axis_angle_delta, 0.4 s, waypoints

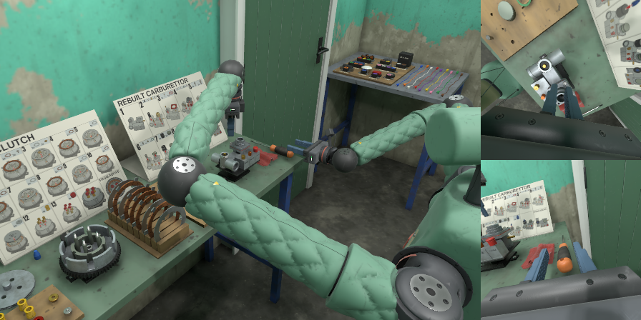R 684 -343 899, 100 -1 -7, -1 -100 0, 48. L 820 -123 1000, 0 0 -100, 70 -71 0, 15. Base. Camera 49 835 1626, 52 -68 -52, -79 -61 2

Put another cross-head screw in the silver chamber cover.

right position: 0.0 0.1 0.0; rotation: -0.75 0.67 -0.03 0.1
left position: -5.6 13.1 -3.6; rotation: -0.71 0.70 0.11 0.3; gripper: 1.8
base: 0.0 0.0 0.0
